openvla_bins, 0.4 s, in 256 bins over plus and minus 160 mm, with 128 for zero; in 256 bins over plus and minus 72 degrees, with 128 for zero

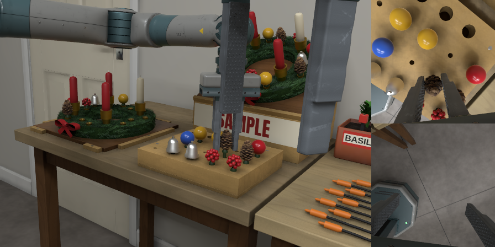R 77 -6 372, -4 96 27, 38 26 -89, 128. L 93 50 895, -4 97 26, 99 0 15, 31. Base. Camera 358, 4 -96 -26

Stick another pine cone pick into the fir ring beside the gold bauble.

128 128 128 128 128 128 255 118 86 136 128 128 128 0 128 128 128
